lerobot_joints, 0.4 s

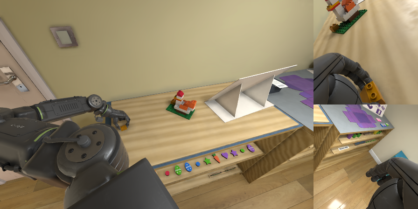R joints -11 123 19 108 104 -53 32, 502 -349 337, 0 0 -100, 100 0 0, 81, tips 13 -10 103, 18 89 104, 3 90 105, -11 90 102, -24 88 86. L joints 92 135 -119 109 119 -43 -50, 192 517 31, -2 -21 -98, -100 10 0, 26, tips 13 -19 104, 19 -57 105, 5 -57 105, -8 -34 52, -17 -33 47. Torso joints 672. Base. Head 55 42. Camera 99 69 569, 43 61 -67, 82 -58 0
{"right_j1.pos": -10.6, "right_j2.pos": 123.1, "right_j3.pos": 18.8, "right_j4.pos": 107.5, "right_j5.pos": 104.0, "right_j6.pos": -52.7, "right_j7.pos": 31.9, "right_grip.pos": 100, "right_thumb_x.pos": 12.5, "right_thumb_y.pos": -10.4, "right_thumb_z.pos": 103.3, "right_index_x.pos": 17.7, "right_index_y.pos": 89.0, "right_index_z.pos": 104.3, "right_middle_x.pos": 3.3, "right_middle_y.pos": 89.6, "right_middle_z.pos": 105.3, "right_ring_x.pos": -10.5, "right_ring_y.pos": 89.9, "right_ring_z.pos": 102.2, "right_little_x.pos": -23.7, "right_little_y.pos": 87.8, "right_little_z.pos": 85.8, "left_j1.pos": 92.5, "left_j2.pos": 135.1, "left_j3.pos": -118.9, "left_j4.pos": 108.7, "left_j5.pos": 119.0, "left_j6.pos": -42.9, "left_j7.pos": -49.8, "left_grip.pos": 32, "left_thumb_x.pos": 12.7, "left_thumb_y.pos": -18.9, "left_thumb_z.pos": 104.2, "left_index_x.pos": 19.2, "left_index_y.pos": -57.3, "left_index_z.pos": 105.3, "left_middle_x.pos": 5.1, "left_middle_y.pos": -57.4, "left_middle_z.pos": 105.1, "left_ring_x.pos": -8.1, "left_ring_y.pos": -33.6, "left_ring_z.pos": 52.2, "left_little_x.pos": -17.4, "left_little_y.pos": -33.0, "left_little_z.pos": 47.5, "t1.pos": 672.2, "forward.pos": 0.0, "left.pos": 0.0, "turn_left.pos": 0.0, "pan.pos": 54.9, "tilt.pos": 42.0}

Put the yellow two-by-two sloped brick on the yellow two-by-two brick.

{"right_j1.pos": -10.7, "right_j2.pos": 123.1, "right_j3.pos": 18.9, "right_j4.pos": 107.5, "right_j5.pos": 104.0, "right_j6.pos": -52.7, "right_j7.pos": 31.8, "right_grip.pos": 100, "right_thumb_x.pos": 12.5, "right_thumb_y.pos": -10.3, "right_thumb_z.pos": 103.3, "right_index_x.pos": 17.8, "right_index_y.pos": 89.0, "right_index_z.pos": 104.3, "right_middle_x.pos": 3.3, "right_middle_y.pos": 89.6, "right_middle_z.pos": 105.3, "right_ring_x.pos": -10.6, "right_ring_y.pos": 89.9, "right_ring_z.pos": 102.2, "right_little_x.pos": -23.7, "right_little_y.pos": 87.8, "right_little_z.pos": 85.8, "left_j1.pos": 88.7, "left_j2.pos": 132.0, "left_j3.pos": -113.6, "left_j4.pos": 111.1, "left_j5.pos": 117.5, "left_j6.pos": -41.3, "left_j7.pos": -41.6, "left_grip.pos": 14, "left_thumb_x.pos": 15.7, "left_thumb_y.pos": -47.6, "left_thumb_z.pos": 94.1, "left_index_x.pos": 17.6, "left_index_y.pos": -41.5, "left_index_z.pos": 100.2, "left_middle_x.pos": 4.5, "left_middle_y.pos": -42.6, "left_middle_z.pos": 99.2, "left_ring_x.pos": -8.0, "left_ring_y.pos": -33.7, "left_ring_z.pos": 49.5, "left_little_x.pos": -17.4, "left_little_y.pos": -33.0, "left_little_z.pos": 45.4, "t1.pos": 672.2, "forward.pos": 0.1, "left.pos": 0.0, "turn_left.pos": 0.0, "pan.pos": 54.8, "tilt.pos": 42.0}
